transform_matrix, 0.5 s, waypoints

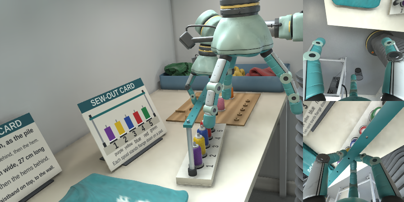R 497 -155 181, 15 0 -99, -93 34 -15, 17, tips 0 -27 147, 5 8 144, -11 6 143. L 554 319 321, 0 0 -100, 0 -100 0, 142, tips 0 82 147, 71 -41 147, -71 -41 147. Camera 753 822 506, -9 -95 -29, -99 12 -11
right matrix: -0.333 -0.930 0.155 0.497 -0.942 0.337 -0.004 -0.155 -0.048 -0.147 -0.988 0.181; gripper: 0.017; thumb: 0.000 -0.027 0.147; index: 0.005 0.008 0.144; middle: -0.011 0.006 0.143
left matrix: 1.000 0.001 -0.002 0.554 0.001 -1.000 -0.001 0.319 -0.002 0.001 -1.000 0.321; gripper: 0.142; thumb: 0.000 0.082 0.147; index: 0.071 -0.041 0.147; middle: -0.071 -0.041 0.147

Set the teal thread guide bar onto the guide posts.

right matrix: -0.334 -0.930 0.154 0.497 -0.941 0.337 -0.004 -0.155 -0.048 -0.146 -0.988 0.180; gripper: 0.030; thumb: 0.000 -0.034 0.147; index: 0.015 0.012 0.145; middle: -0.019 0.011 0.143
left matrix: 1.000 0.002 -0.002 0.554 0.002 -1.000 -0.001 0.320 -0.002 0.001 -1.000 0.321
